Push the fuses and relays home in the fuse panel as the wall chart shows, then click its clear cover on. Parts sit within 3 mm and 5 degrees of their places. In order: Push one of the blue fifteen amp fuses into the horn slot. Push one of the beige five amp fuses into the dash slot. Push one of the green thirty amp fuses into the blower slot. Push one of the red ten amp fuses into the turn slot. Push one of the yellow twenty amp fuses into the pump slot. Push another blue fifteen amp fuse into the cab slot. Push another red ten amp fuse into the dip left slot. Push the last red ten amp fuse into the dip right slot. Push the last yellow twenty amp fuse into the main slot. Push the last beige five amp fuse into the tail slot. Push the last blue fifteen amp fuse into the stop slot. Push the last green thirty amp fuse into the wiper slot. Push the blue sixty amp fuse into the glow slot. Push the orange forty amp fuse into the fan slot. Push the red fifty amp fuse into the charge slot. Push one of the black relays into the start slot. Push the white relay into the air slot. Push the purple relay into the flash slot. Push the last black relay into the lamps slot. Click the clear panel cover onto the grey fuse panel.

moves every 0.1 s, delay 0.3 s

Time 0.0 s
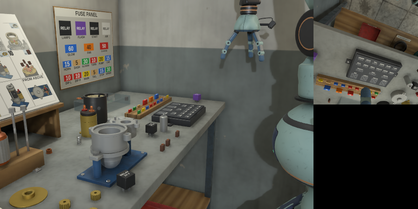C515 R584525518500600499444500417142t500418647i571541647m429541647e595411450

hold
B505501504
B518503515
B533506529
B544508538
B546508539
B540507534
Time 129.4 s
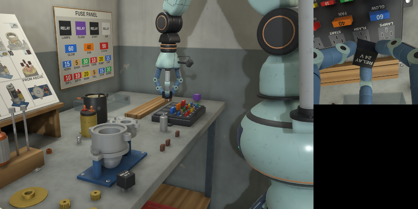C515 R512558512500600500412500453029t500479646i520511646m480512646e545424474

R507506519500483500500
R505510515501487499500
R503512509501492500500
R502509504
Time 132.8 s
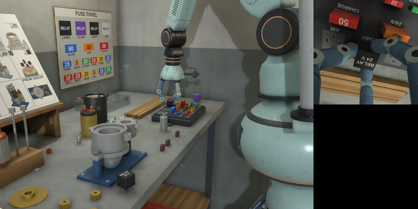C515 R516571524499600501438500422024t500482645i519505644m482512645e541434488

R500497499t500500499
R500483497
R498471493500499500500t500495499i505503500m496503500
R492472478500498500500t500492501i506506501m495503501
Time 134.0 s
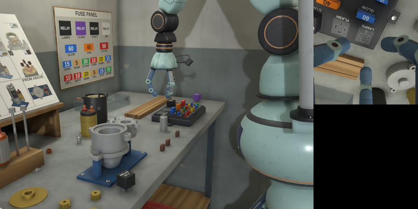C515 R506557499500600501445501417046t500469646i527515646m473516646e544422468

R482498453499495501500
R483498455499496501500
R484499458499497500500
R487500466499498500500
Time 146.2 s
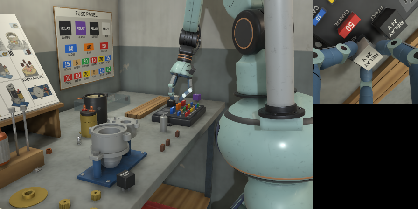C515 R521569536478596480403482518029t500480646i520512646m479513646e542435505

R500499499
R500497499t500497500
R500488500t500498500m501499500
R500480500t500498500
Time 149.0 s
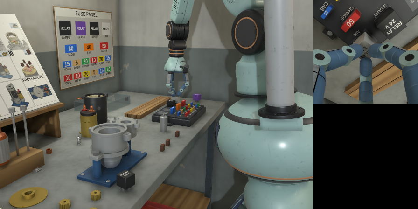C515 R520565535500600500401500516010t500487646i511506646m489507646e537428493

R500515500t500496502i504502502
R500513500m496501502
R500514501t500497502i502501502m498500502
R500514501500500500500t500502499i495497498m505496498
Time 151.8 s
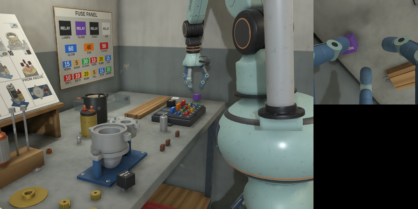C515 R545563566507600504401507492048t500468647i528516647m473516647e547434506

R502508502
hold
hold
hold
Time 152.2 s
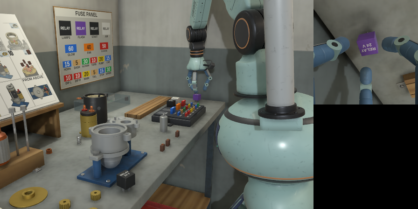C515 R549568573508600505401509487048t500468647i528516647m473516647e549440512

R500508500500499500500
R500516501
R499518501500499500500
R499515501
R500508500
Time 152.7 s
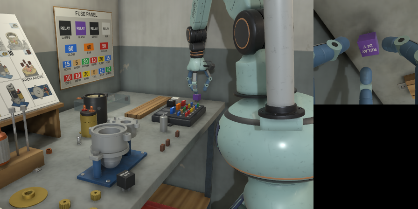C515 R550569573508600505401509487048t500468647i528516647m473516647e549441513

hold
hold
Rt500506500i495497500m504497500
hold
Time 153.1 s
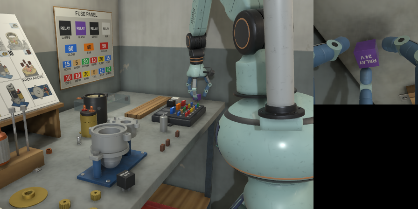C515 R549575573508600505401509486048t500468647i528516647m473516647e548445516

Rt500506500i495497500m504497500
Rt500506500i495497500m504498500
Rt500506500i495497500m504498500
Rt500506500i495497500m504498500
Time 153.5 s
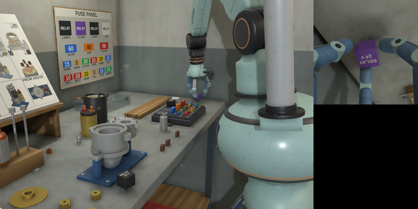C515 R549575573508600505401509486039t500473647i524514647m476514647e548445516

Rt500501500i499499500m501500500
Rt500504498i495496497m505497498
Rt500507496i490494495m509494496
hold
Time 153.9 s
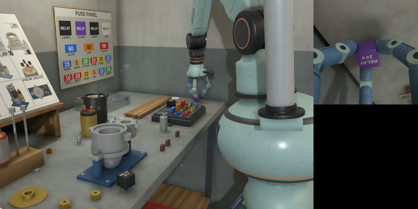C515 R549575573508600505401509486031t500478648i520512648m478513647e548444516

Ri491495496
Ri492495496
hold
hold
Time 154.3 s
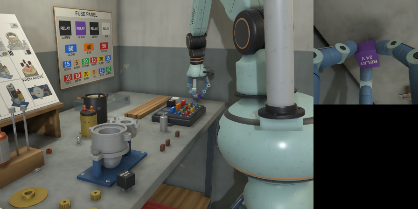C515 R549575573508600505401509486029t500478646i519512647m479512647e548445516

R500489500
R499477499
R496467493500499500500
R491464485500498500500
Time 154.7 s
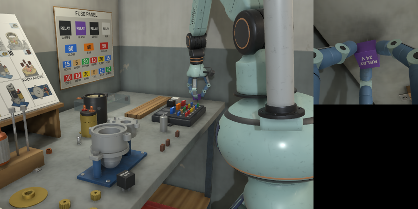C515 R549575573508600505401509486029t500478646i519512646m479512647e548445516

R482472472500497500500
R475486461499496500500
R472495456499495500500
R472499455499495500500
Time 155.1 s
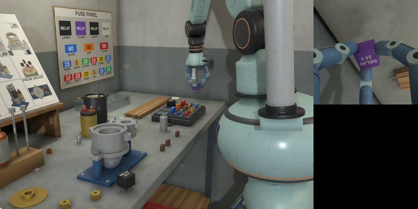C515 R546561568508600506402509484029t500478646i518511646m479513647e548436508

R471500455500495500500i494496498m508493496
R472500455500495500500
R472500455499495500500
R471500455499495500500
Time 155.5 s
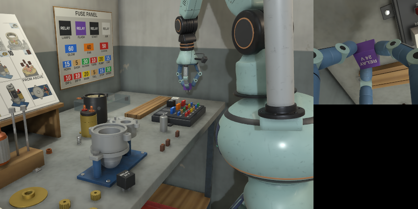C515 R534558549508599506403509477029t500478646i518511646m479513647e543428496

R471500455499496501500
R472500456499497501500
R476503461499498500500
R480507468499498500500
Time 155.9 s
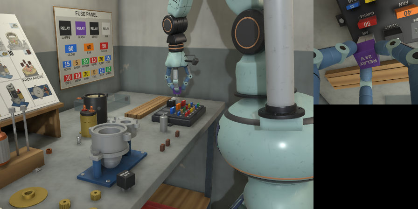C515 R521558530508599507405510469029t500478646i519511646m479512646e538423485

R487512481
R495515492
R499511498
Rt500507498i493497497m507492496
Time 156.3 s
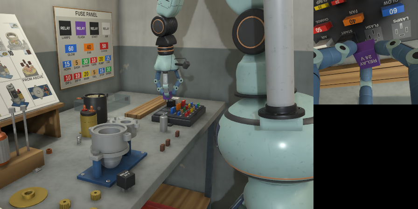C515 R511560514508599507406510466029t500478646i519511646m479512646e534422478

hold
hold
R502501502499504503500
R503503502498508505500
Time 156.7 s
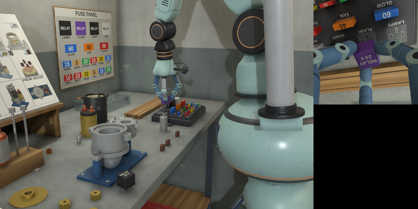C515 R511564513508599507406509466029t500478647i518511646m479512646e531424479

R503504501498506503500i495497498
R501505501
R499506500
R499505500
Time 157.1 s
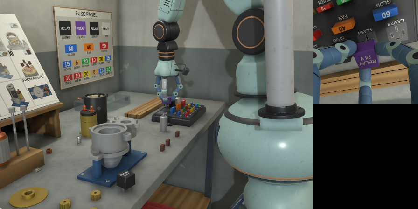C515 R512565514504600504404505473029t500478647i518511646m479511646e532424480

R500504500
R500504500
R500504500
R500504500
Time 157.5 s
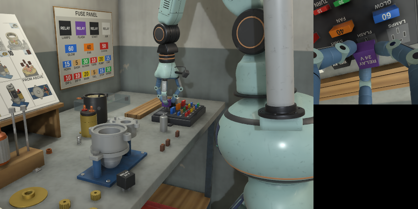C515 R512567514503600504404504473029t500478647i518511646m479511646e530425482

hold
Ri496497499m508494496
hold
hold
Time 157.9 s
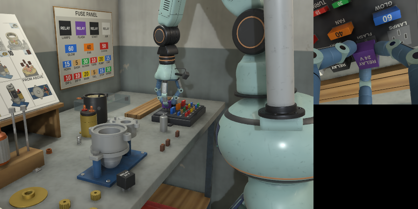C515 R512569514503600504404504473029t500478647i518511646m479511646e530426483

Rt500504498i498499499m504497498
R500500500t500500499i499500500m499500500
Rt500498500i502501500m498501500
R500500500t500496500i503502500m497501500
R500499500t500497500
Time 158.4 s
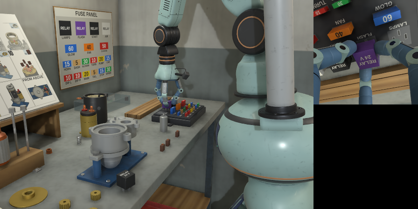C515 R512569514503600504404504473029t500478647i519510646m479512646e530426483

R500497500
R500489500t500499500i502501500m501500500
R500482500
R500486500498500502500
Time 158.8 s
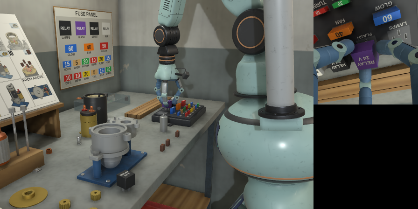C515 R512568514503600504404504473035t500474647i521512646m476513646e530426483

R498493501496500503500m500501501
R498498502497500502500
hold
hold
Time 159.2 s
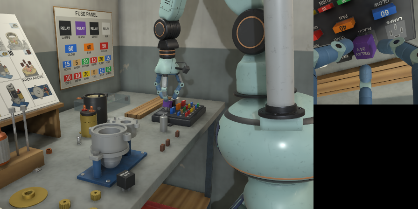C515 R512563513502600503404503473037t500473647i523513646m477513646e533423480

R500500499t500506500i496498501m505497500
Ri497498500m504497499
Rt500511496i487493495m514492494
Rt500504500i496498500m504497500
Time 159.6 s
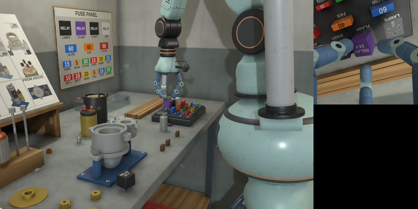C515 R511562514500600500404500473038t500473647i523513646m477514647e534423480

Rt500503501i498499501m502499501
Rt500501502i500500503m499500503
Rt500502499i498499499m502499499
Rt500517491i479488487m521488487
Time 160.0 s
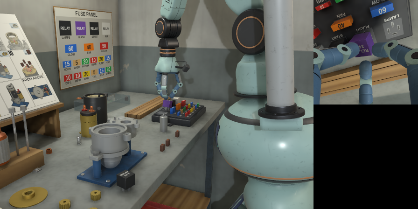C515 R511562514500600500404500473017t500482645i514508644m486508644e534423480

Rt500502500i498499500m502499500
Rt500508496i489494494m510494494
Rt500509495i487493492m512493492
R500503500t500495503i506503504m494504504
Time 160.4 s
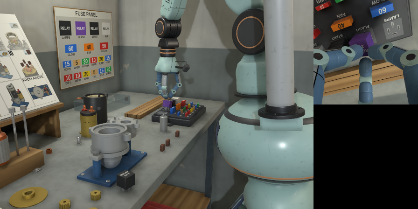C515 R511562514500600500404500473000t500491642i506504642m494503641e534423480

R500506500m493505505
R500507500i507504504
R500508500
R500508500
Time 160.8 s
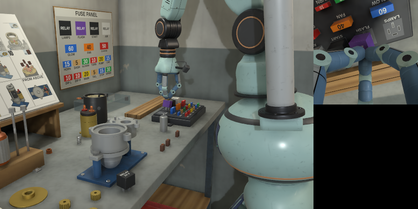C515 R511563514500600500404500473003t500489644i508504644m492504644e534423481

R500510500
R500512500t500498501m498500502
R500515500t500497502m497499502
R499517500
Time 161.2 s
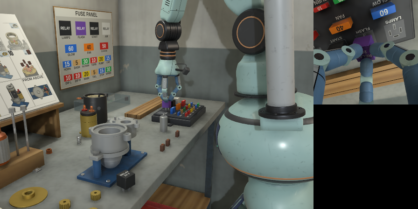C515 R511565514500600500404500473012t500487646i513507647m489508646e532424482

R499517501t500495503m495499503
R499517501t500498501i493496497m500497500
Rt500499501i490495496m501497500
Ri490495495
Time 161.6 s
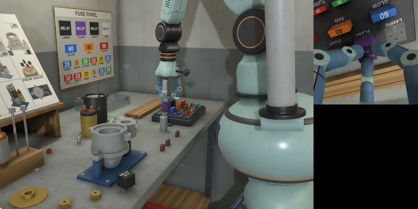C515 R511567513500600501404500473011t500489644i515508647m491508644e532425483

Rm501498500
R499510501
R499503501t500495503i494497498m496502502
R498493501t500489504i501500499m489506503
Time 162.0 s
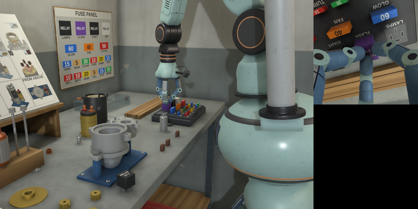C515 R511567513500600500404501473007t500490642i515509647m494504643e531426484

R499484502t500485503i507504500m486508503
R500481501m488506502
R500487500t500494501
hold
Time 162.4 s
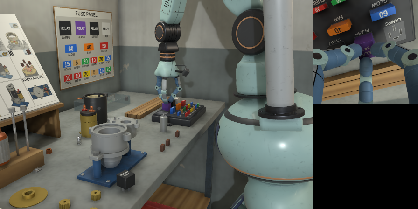C515 R511565514500600500404500473016t500483646i514508646m488508645e532425483

R500500500
hold
R500499497
R498494484
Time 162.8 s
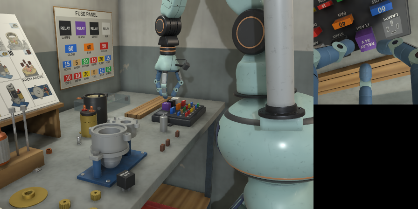C515 R511561514500600500404500473034t500475647i521512646m478512646e535422479

R495489468t500495500i505503500m495503500
R493486456501499500500t500493500i506504500m494504500
R492486449501498500500
R492488448501498500500
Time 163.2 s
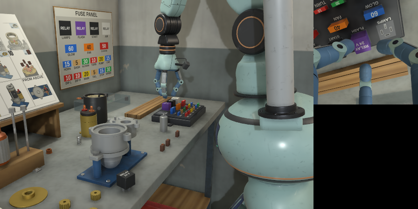C515 R510559509500600500404500473034t500474647i522513646m478512646e535421477

R491490447502497499500
R490492445502496499500i501500500
R490493444502496499500
R490494445502496499500
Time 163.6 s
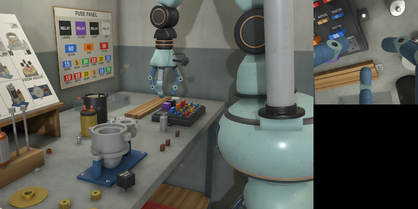C515 R507553487501600504404502471048t500468647i527516647m472516646e540415463

R490495445503495498500
R490496445504495498500
R490497445504495498500
R490498444503494498500
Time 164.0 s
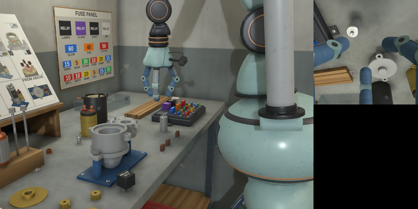C515 R502550464502600509407506465048t500468647i528516647m472516646e544412454

R489498445503494497500
R490498446504495497500
R490498445504495497500
R489498445504494497500
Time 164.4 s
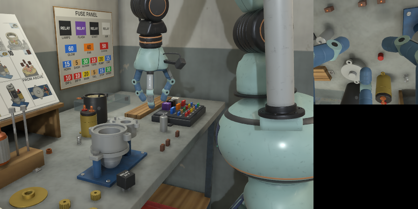C515 R497548440504598517410511458048t500468647i528516647m472516646e540413447

R489498445504494497500
R490499446503495497500
R490499445503496497500
R490500446503497498500
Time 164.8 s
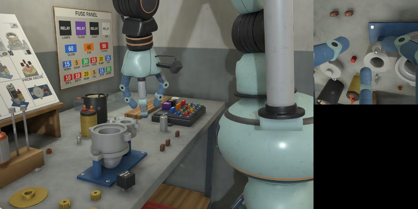C515 R492547417507597525415519451048t500468647i528516647m472516646e532417435

R490503448502497498500
R492517458502497498500
R494532470502497498500
R496539484501498499500
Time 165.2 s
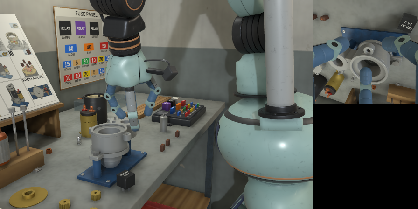C515 R488547393509595531418525448048t500468647i528516647m472516646e525424420

R499539495500499500500
R500530500
R500521501
R500510501
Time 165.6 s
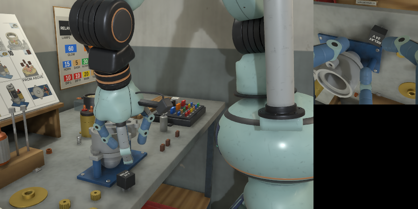C515 R485558382510593534421528446048t500468647i528516647m472516646e517436406

hold
R500500500
hold
R500502500
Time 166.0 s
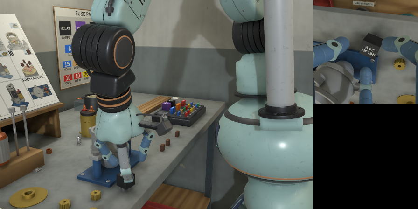C515 R485568383510594534421528446048t500468647i528516647m472516646e513441403

R497508502
R495515503500501500500
R495518502
R498517500
R500510500
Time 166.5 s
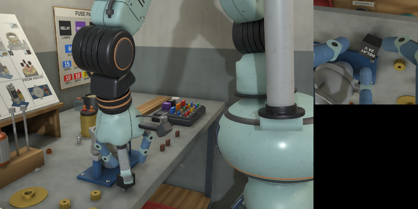C515 R485568383510594534421528445048t500468647i528516647m472516646e512442402

hold
R500500500
Rt500506500i496498500m504498500
hold
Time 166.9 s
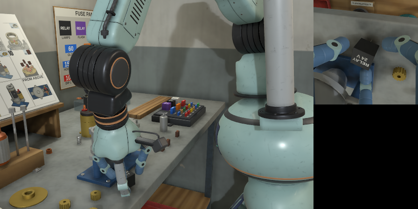C515 R484576383510594534420528446048t500468647i528516647m472516646e509446401

Rt500506500i496498500m504498500
Rt500506500i496497500m504498500
Rt500506500i496497500m504498500
Rt500506500i496497500m504498500
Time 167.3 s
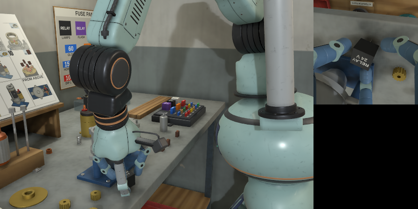C515 R484576383510594534420528446042t500472647i525515647m475515646e509446401

Ri496498500m504497500
Rt500503499i497499499m503498499
Rt500505497i493497497m507496497
Rt500507497i492496496m509495496
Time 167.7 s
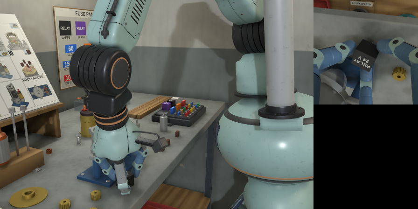C515 R484576383510594534420528446032t500478647i522512647m478513647e509446401

Rt500506497m509495496
hold
hold
R500489500
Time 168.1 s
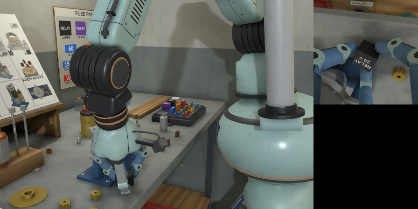C515 R484576383510594534420528446029t500480646i520511646m479512647e509446401

R500476500i493498497
R500463500
R501455501
R501451504500499500500
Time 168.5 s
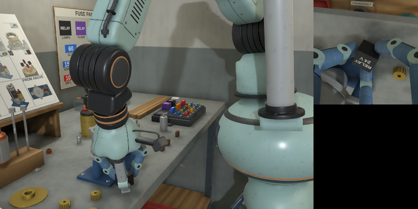C515 R484574383510594534420528446028t500481646i520511646m479512646e510445401

R502452510500498500500
R506462524501498499500
R509474539501498499500
R509485547500498500500
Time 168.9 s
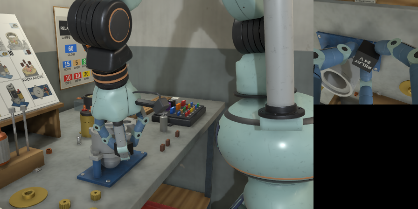C515 R484555384509594533421527445028t500481646i519511646m479512647e517434408

R510494549500497500500t500504499i493499498
R510499551501497500500
R509501551501497500500
R508504551501497500500
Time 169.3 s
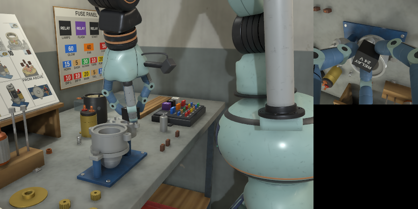C515 R487543399508594533423527443028t500481646i519511646m479512647e526423421

R508505551501497500500m510495495
R508506550501496500500
R509506550501496500500
R508506551501496500500i492498497m508496496
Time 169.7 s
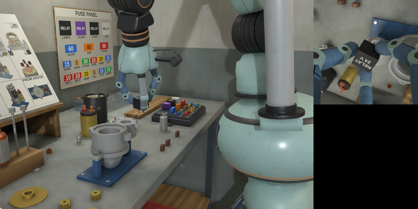C515 R492543421507594534425527439028t500481646i519512646m479512646e531417433

R508506551501496500500
R508507552501497500500
R508508550501497500500m509496497
R508509550501497500500
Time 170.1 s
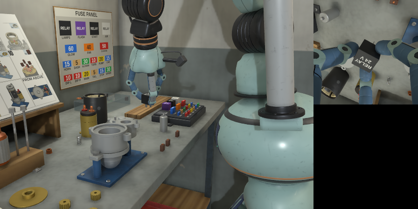C515 R496546443505594534429527435027t500481646i520512646m479512646e536415442

R507509550501497500500
R507510550501497501500
R508512550501498501500
R507512549501498500500m510497496
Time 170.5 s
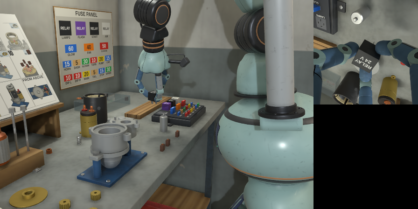C515 R500550466504594534432528432028t500481646i519512646m479512646e538414450

R507513549501498500500
R506516541
R504519531501499500500t500503499i492497497m509497497
R501518517
